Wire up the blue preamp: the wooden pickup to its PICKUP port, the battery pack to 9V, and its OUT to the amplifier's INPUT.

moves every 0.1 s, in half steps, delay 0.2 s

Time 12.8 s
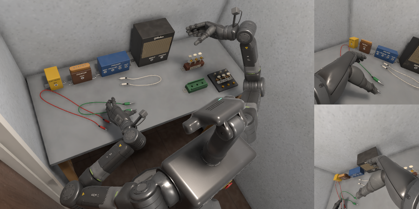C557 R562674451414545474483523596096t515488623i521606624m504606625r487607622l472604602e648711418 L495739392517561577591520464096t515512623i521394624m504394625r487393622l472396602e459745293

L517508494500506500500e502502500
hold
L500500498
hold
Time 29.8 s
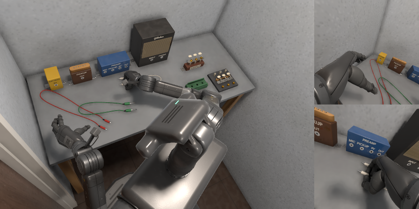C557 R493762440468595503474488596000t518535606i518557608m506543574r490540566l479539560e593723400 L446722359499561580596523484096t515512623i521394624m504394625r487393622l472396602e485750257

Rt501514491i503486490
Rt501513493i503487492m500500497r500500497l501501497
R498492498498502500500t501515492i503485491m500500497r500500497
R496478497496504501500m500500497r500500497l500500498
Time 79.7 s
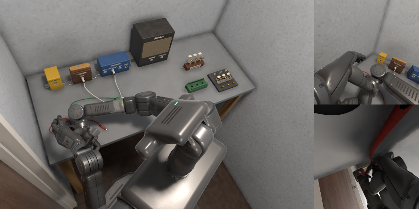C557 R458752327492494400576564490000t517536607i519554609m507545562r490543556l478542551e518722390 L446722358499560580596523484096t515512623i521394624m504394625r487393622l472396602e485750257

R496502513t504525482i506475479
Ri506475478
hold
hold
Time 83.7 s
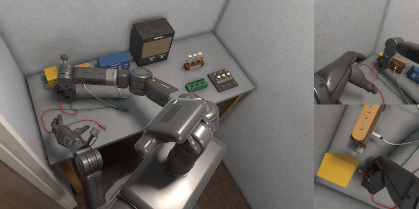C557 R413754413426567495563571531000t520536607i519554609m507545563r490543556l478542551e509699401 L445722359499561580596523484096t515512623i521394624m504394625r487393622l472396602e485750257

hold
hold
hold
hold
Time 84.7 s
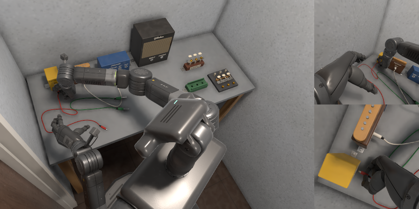C557 R413754413426567496563572531000t519536608i518554610m507545563r490543555l478542551e509699400 L445722359499561580596523484096t515512623i521394624m504394625r487393622l472396602e485750257

Rt501512492i502492496e499518490
Re499532480
Re499538474
Re495532474
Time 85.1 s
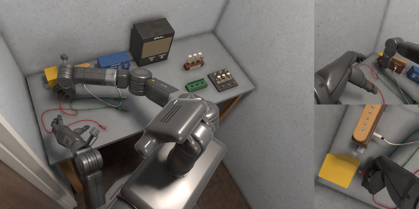C557 R413754413426567496563571531000t519536607i519554610m507545563r490543555l478542551e509700400 L445722359499561580596523484096t515512623i521394624m504394625r487393622l472396602e485750257

Re496532472
Re494530471
Re494528467
Re492524469
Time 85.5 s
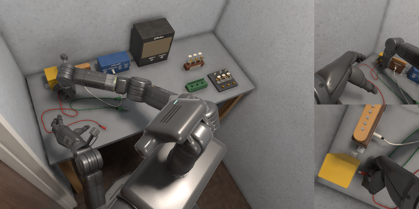C557 R413754413426567495563571531000t519537607i520555611m507545563r490543555l478542551e509707395 L445722359499561580596523484096t515512623i521394624m504394625r487393622l472396602e485750257

hold
hold
hold
R502496500500500498500
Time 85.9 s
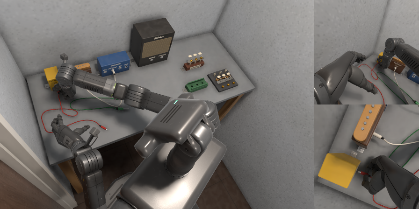C557 R413754413426567495563571530000t519537607i520555611m507545563r490543555l478542551e507712389 L445722359499561580596523484096t515512623i521394624m504394625r487393622l472396602e485750257

R502490498494500497500
R504486497489500493500
R502488500489500493500
R501492504
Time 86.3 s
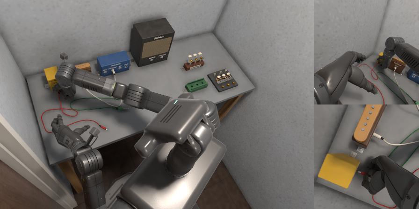C557 R413753413427568494564571529000t519537607i520555611m507545563r490543555l478542551e507711389 L445722359499561580596523484096t515512623i521394624m504394625r487393622l472396602e485750257

R499496506
R499494508
R499494508
R501498506
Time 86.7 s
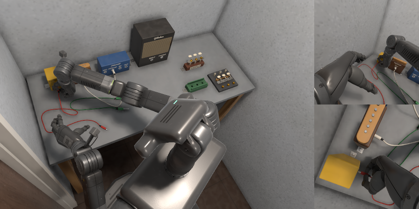C557 R413752414429570491566570526000t519537607i520555611m507545563r490543555l478542551e505708389 L445722359499561580596523484096t515512623i521394624m504394625r487393622l472396602e485750257

R500502502
R498504500
R496500501
R496496501
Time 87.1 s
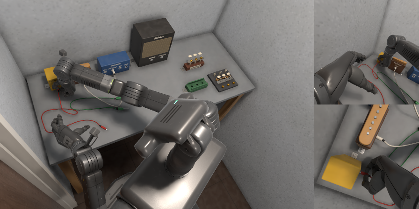C557 R413752415429570491566571526000t519537607i520555611m507545563r490543555l478542551e504707390 L445722359499561580596523484096t515512623i521394624m504394625r487393622l472396602e485750257

R498494500
R500496502
R503496504
Rt501511493i500489494
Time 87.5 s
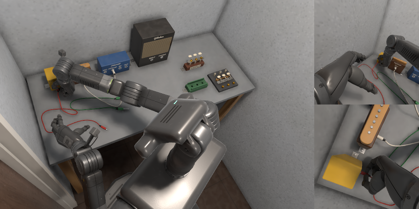C557 R412752415429570491566570526000t519537606i520556611m507545563r490543555l478542551e503706389 L445722359499561580596523484096t515512623i521394624m504394625r487393622l472396602e485750257

Rt502513492i501488493
Rt502512492
Rt502511494i502490495
R500498500t502511493i502489494
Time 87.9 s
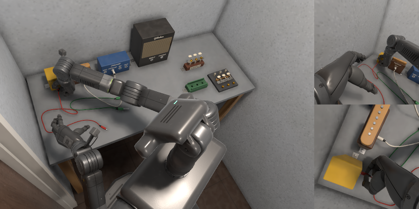C557 R412752415429570491566571526000t518537606i518556611m507545563r490543555l478542551e503706389 L445722359499561580596523484096t515512623i521394624m504394625r487393622l472396602e485750257

R499498504496502499500t502514491i502486492r500500501
R495498509494504499500t502516490i503485490
R495496511494504499500t503518488i503482488
R495496511496504501500t504520486i503480485
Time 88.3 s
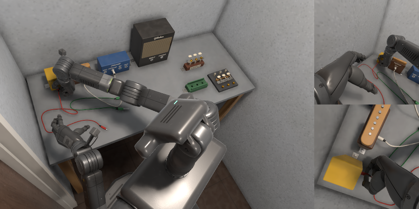C557 R412752416429570491567570524000t518537606i520556611m507545563r490543556l478542551e503705389 L446722359499561580596523484096t515512623i521394624m504394625r487393622l472396602e485750257

R496496513496504501500t505522484i505478483r500500499
R494498515496506501500t505524482i506476481
R494496515496504501500t506526480i507474478
R496496515496504501500
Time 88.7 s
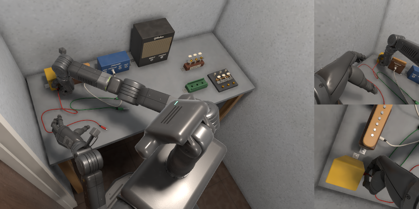C557 R411752417429570490567571520000t516538606i518556611m507545563r490543556l478542551e501702389 L446722358499560580596523484096t515512623i521394624m504394625r487393622l472396602e485750257

R498496512
R498498512500502500500
hold
hold
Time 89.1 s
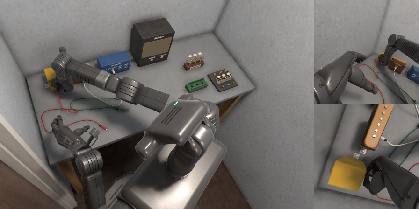C557 R410752417429570490568571517000t516538606i518557611m507545563r490543556l478542551e499700388 L446722358499560580596523484096t515512623i521394624m504394625r487393622l472396602e485750257

hold
R501498504
R504498497
hold
R504498499t505520486i505478484
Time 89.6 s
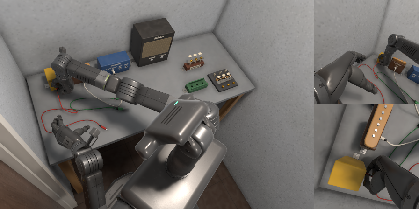C557 R410752417429570491568571517000t516538606i518556611m507545563r490543556l478542551e499700388 L446722358499560580596523484096t515512623i521394624m504394625r487393622l472396602e485750257

R504498499t501507496i501492496
Rt499500500i500501500
Rt500499500
Rt500498499i500502500
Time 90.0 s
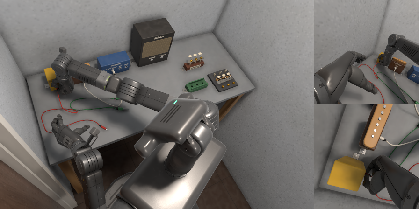C557 R411752417429570491568571517000t516537606i518556611m507545563r490543556l478542551e500701389 L445722359499561580596523484096t515512623i521394624m504394625r487393622l472396602e485750258

Rt500498499i500503500
Rt500495500i499507499m500499502r500499501l500499501
Rt500493501i499508498m500499506r500499502
Rt501495501i500504498m500498507r500498506l500498505
Ri500501498m500499507r500499504l500499503
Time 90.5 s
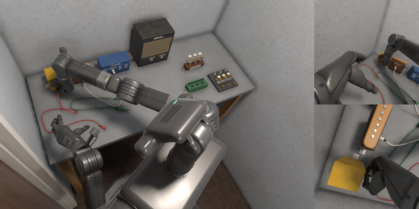C557 R411752417429570490568571517003t516534605i518561611m507545563r490543556l478542551e500701389 L445722359499561580596523484096t515512623i521394624m504394625r487393622l472396602e485750257

R504494497t501500500m499500505r500499507l501499506
R515482494502502500500i500499499m499501504r500499505
R531468488504502501500r500499503
R542454470512504502500r500500501l500500502
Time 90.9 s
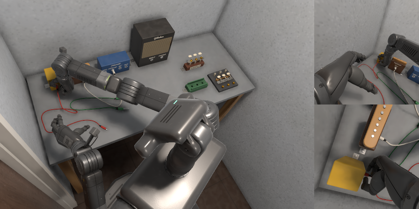C557 R411752417429570490568571517009t517530606i517565608m507543572r490541562l478540556e500701389 L445722359499561580596523484096t515512623i521394624m504394625r487393622l472396602e485750257

R547448455519500506500r500500501l500500501
R544458454523480505500
R542474464523456505500
R537486475519442504500e555522535
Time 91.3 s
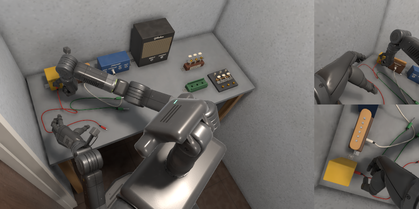C557 R418744412428569497567571521009t517530606i517565608m506544574r490540566l479539560e509711391 L446722359499561580596523484096t515512623i521394624m504394625r487393622l472396602e485750257

R534490479517438506500
R530492484515438508500
R530494482513438508500
R528494484511440511500
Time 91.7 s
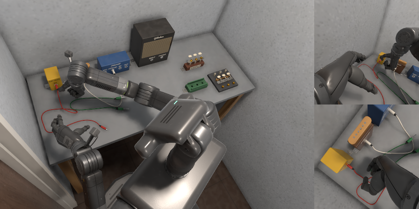C557 R425740406429568482551568552009t517530606i517565608m506544574r490540566l479539560e520717397 L445722359499561580596523484096t515512623i521394624m504394625r487393622l472396602e485750257

R528496484510438511500
R526496486510438513500e554498529
R526498486508438513500
R526498486508438511500
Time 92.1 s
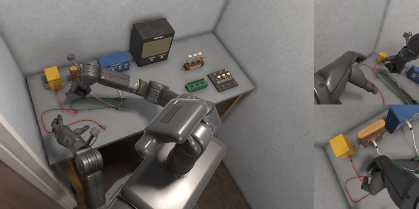C557 R432739402437566458519565573009t517530606i517565608m506544574r490540566l479539560e530719403 L446722359499561580596523484096t515512623i521394624m504394625r487393622l472396602e485750258

R524500487508438511500
R524502485508438511500
R524504485508438511500
R522504483508438511500
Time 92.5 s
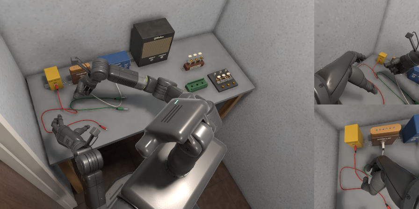C557 R437739398455564438481561577009t517530606i517565608m506544574r490540566l479539560e539718407 L446722359499561580596523484096t515512623i521394624m504394625r487393622l472396602e485750257

R522504483508438511500
R522506481508438511500
R522506481508438511500
R521508479508438513500
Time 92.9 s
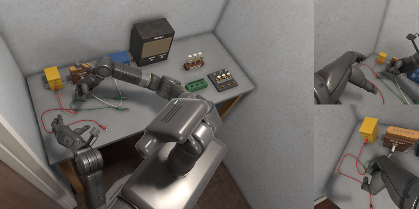C557 R443741395479565427446554564009t517530606i517565608m506544574r490540566l479539560e543717410 L446722359499561580596523484096t515512623i521394624m504394625r487393622l472396602e485750257

R521508479508438513500
R521510479506438513500
R521508479506438515500
R519508479506438515500
